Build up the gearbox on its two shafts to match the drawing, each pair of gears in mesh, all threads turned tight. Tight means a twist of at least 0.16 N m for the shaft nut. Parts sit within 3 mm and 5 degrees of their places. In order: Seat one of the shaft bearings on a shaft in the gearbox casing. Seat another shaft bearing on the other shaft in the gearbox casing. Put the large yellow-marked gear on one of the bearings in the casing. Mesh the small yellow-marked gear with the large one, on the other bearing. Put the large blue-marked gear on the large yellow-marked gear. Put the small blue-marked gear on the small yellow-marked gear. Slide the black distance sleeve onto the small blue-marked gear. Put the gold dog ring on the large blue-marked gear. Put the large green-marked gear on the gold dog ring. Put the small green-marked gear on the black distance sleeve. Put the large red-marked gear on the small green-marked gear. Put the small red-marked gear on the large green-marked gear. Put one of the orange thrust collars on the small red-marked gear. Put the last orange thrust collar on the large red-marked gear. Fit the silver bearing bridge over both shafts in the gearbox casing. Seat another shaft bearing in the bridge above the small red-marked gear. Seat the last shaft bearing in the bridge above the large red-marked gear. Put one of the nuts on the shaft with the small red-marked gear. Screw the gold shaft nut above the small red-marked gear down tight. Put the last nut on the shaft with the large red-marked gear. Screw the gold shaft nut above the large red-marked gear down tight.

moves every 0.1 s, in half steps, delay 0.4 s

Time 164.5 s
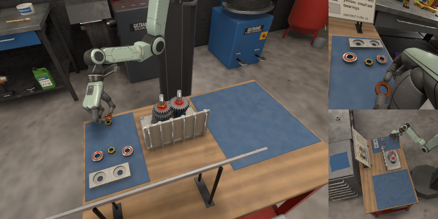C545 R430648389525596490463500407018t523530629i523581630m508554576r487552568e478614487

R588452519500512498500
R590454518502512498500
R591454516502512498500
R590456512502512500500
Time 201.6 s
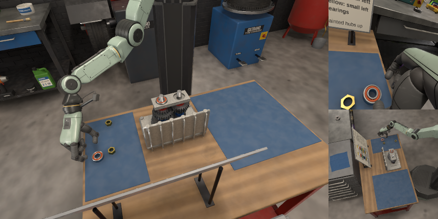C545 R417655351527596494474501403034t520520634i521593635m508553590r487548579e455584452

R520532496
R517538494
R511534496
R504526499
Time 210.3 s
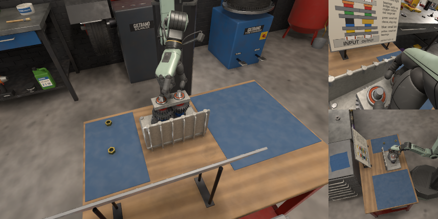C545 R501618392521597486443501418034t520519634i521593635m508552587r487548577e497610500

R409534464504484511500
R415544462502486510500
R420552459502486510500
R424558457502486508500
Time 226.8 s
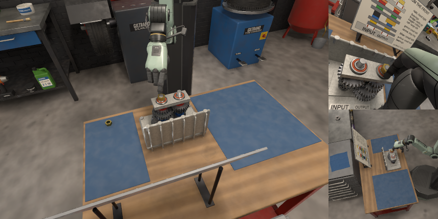C545 R491619405500600501486501401053t519505648i518602650m508553589r487549579e496610505

R453498501i498507499
R459500521i497501500
R475500530i498497500
R492500528i498494500
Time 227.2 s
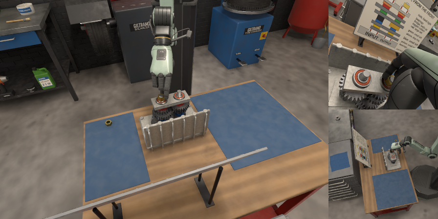C545 R494619397500600501488501401054t520505648i522604651m508553589r487549579e496610498

R501500516i500494501
Ri500495501
R500500498
hold
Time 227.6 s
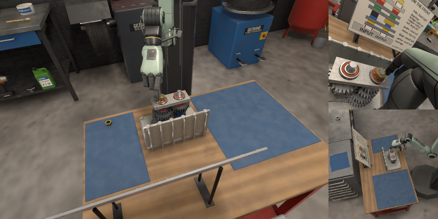C545 R485619401500600501487501401059t519505648i519612649m508553589r487549579e495610502

Ri501497500
R505498505i502498500
R510500510
R523500514
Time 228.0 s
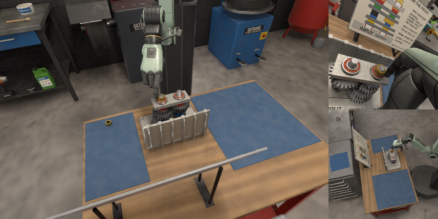C545 R485619402500600501487501401057t519505648i518608650m508553589r487549579e495610502

R537500513
R545500499
R543500479i503504500
R523500463i502506500
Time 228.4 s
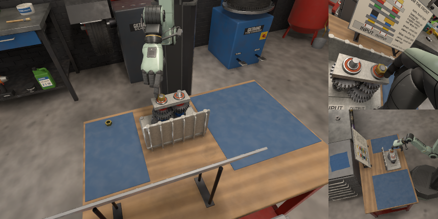C545 R486619403500600501487501401056t519505648i518607650m508553589r487549579e496610503

R500502459i501508500
R477500468i500509500
R461500481i499508499
R457498501i498505499
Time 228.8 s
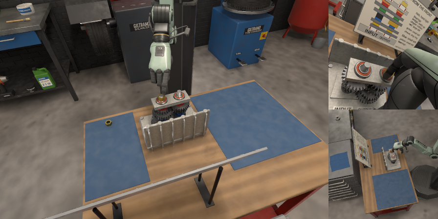C545 R495619403499600501487501401053t520505648i521601650m508553589r487549579e496610502

R462500516
R477500515i497496500
Ri498494501
Ri499493501
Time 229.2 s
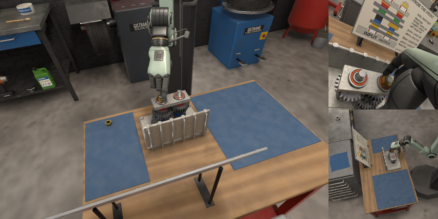C545 R490619397500600501488501401059t520505648i522613650m508553589r487549580e495610498

Ri500495501
R500498498t500503500
R498486498t500506500i501495500
R496474499t500508496i501492499
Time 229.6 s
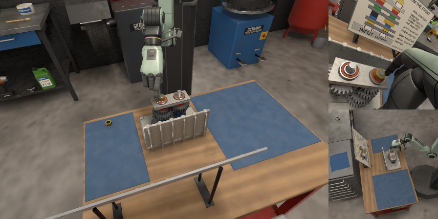C545 R486619399500600501487501401058t519505648i519611650m508553589r487549579e495610499

R497472496500496500500t501510489i501490493
R499478494500492500500t502511484i501490488
R500484490500482500500i502491484
R503492487502470500500t501506491i502492488
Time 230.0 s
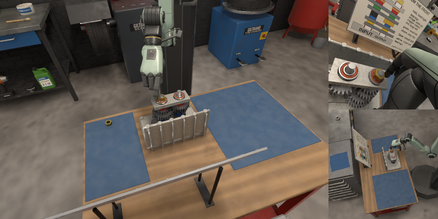C545 R485617399500600501487501401051t520509648i519606650m508553589r487549580e495609497

R503496485500466500500t500507495i501497493
R503498485500466500500t501504498i501497498
R505500485500466500500t500501499i500497499
R505502485500466500500
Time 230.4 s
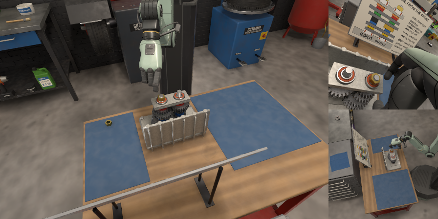C545 R485613397500600501495501400032t522521633i521592637m508553589r487549580e494609493

R503504485500466500500t500501500i500498500
R503506485500466498500t500502500i500499500
R505510485500466498500t501504499i501497499m500500498r500500498
R503512485500466500500t500500499i500499500m500500501r500499500
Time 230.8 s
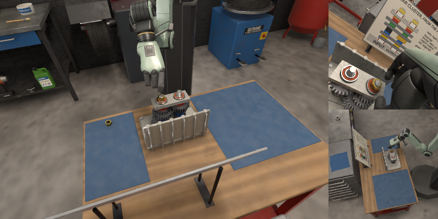C545 R486612394499600501525501403024t522526629i522586630m508553589r487549580e491608486

R505518485500468500500t500499500i500501500m500500501r500500501
R505524487500470500500t500499501
R502528491500476500500
R501530494500486500500
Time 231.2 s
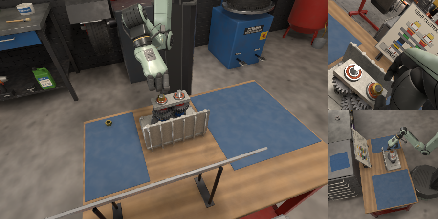C545 R487614390499600501549501413021t522529628i523584630m508553588r487549579e488606480

R502530498
R500524502
R500512502500500500500
R500504500
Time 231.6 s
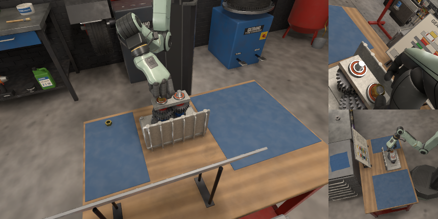C545 R488620387499600501566501425022t522528629i523585630m508553590r487549580e487605477

hold
hold
Rt500502500i500499501
Rt500505500i500496501
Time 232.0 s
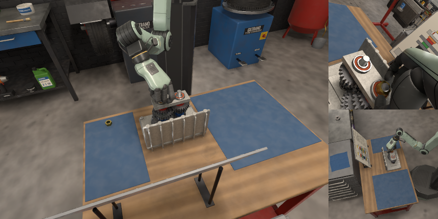C545 R488624388499600501567502426022t522528629i523585630m508553590r487549580e487606479

Ri501495500
Ri501495500
Ri501495500
Rt500501500i500495500
Rt500502500i500495500
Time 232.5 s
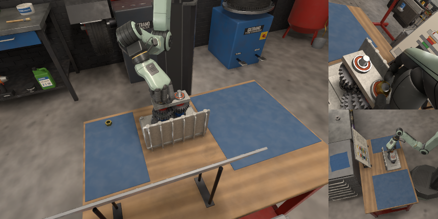C545 R488624387499600501567502426017t522532629i523582631m508553590r487549580e487606479

Rt500503500i500500499
Rt500501499i500497499
Rt500506497i501492496m500500497r500500497
Rt501511495i502486494m500499496r500500496
Rt502513494i503486493m500500496
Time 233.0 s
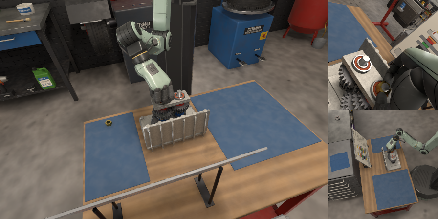C545 R488624387499600501567502426012t522534629i523577631m508553590r487549580e487606479

Rt501514494i503485493m500500496r500500497
Rm500500496r500500497
R500498500500502500500m500500496r500500497
R500500500500520500500m500500496r500500497
R498500502500540500500m500500496r500501497
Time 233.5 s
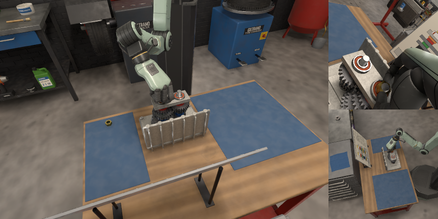C545 R488624387499600501567501426010t523535628i524576630m508553585r487549576e487606479

R498500502500554500500
R500500502500562500500m500501497r500501497
R500500502500564500500
R500500502500564502500
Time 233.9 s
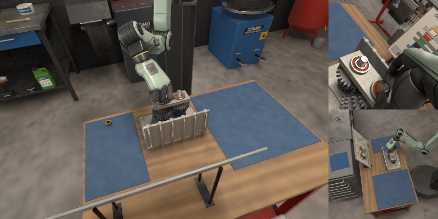C545 R488624387499600501555501416010t523535628i524576631m508553579r487549572e489607482

R500500502500564502500m500501499r500501498
R500500502500564500500
R500500502500564500500
R500500502500564502500
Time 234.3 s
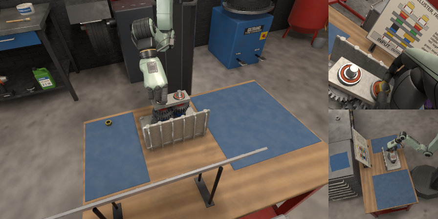C545 R488624388500600501516501401010t522535628i524576631m508553577r487550569e492608489

R502500502500556502500
R500500502500548500500
R500500502502540500500
R500500502502532500500
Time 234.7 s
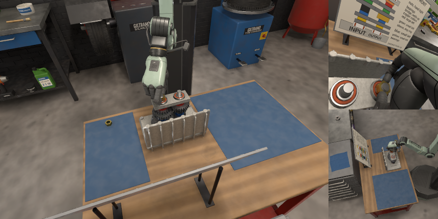C545 R488624388500600501461501408011t522535628i524576631m508554576r487551567e496609492

R500500502502530500500t505513495r500501500
R500500502502532500500
R500500502502532500500
R500500502502528500500
